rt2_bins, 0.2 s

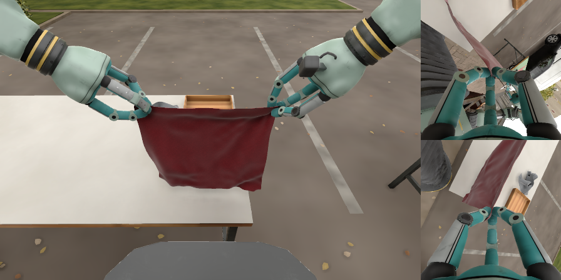R 433 -135 1161, 22 50 -83, 97 0 26, 0, tips 0 -7 148, 7 6 149, -5 6 148. L 433 134 1160, 20 -64 -74, 97 0 26, 0, tips 0 10 145, 7 -5 144, -4 -4 144. Base. Head 0 45. Camera 107 0 1397, 71 0 -71, 0 -100 0

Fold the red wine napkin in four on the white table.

0 120 127 122 128 128 128 242 128 128 128 128 128 128 128 128 128 120 127 122 128 128 128 255 128 128 128 128 128 128 128 128 128 128 128 128 128 128
